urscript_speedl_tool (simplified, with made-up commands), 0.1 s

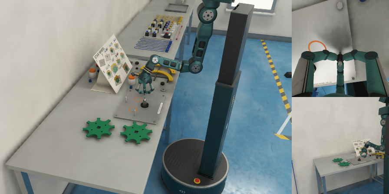R 15 1023 1573, 0 100 0, 84 0 55, 14, tips 0 -17 136, 14 8 136, -11 6 136. Base. Camera 1053, 1 56 83, 100 -2 0

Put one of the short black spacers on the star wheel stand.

speedl(in_tool([0.000, 0.000, 0.054, 0.00, 0.00, 0.00]), a=5)
rq_move(254)
set_thumb([0.000, 0.000, 0.000])
set_index([0.000, 0.000, 0.000])
set_middle([0.000, 0.000, 0.000])
set_base([0.000, 0.000, 0.00])
